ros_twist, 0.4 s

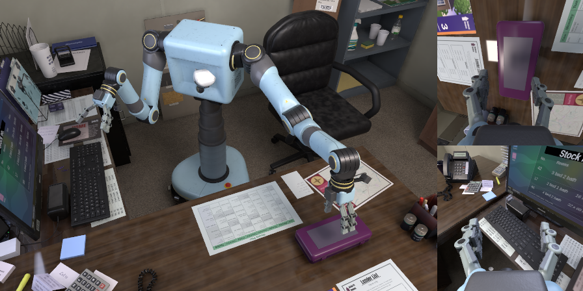R 563 -240 220, 87 0 -49, 0 -100 1, 104. L 554 705 122, 15 16 -98, -70 -68 -22, 80. Camera 1236 616 999, -67 -31 -68, -40 92 -2

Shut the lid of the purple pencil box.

right_twist: {linear: {x: 0.000, y: 0.000, z: 0.000}, angular: {x: 0.00, y: 0.00, z: 0.00}}
right_gripper: {position: 0.104}
left_twist: {linear: {x: -0.007, y: -0.006, z: 0.014}, angular: {x: -0.01, y: 0.01, z: 0.00}}
left_gripper: {position: 0.080}
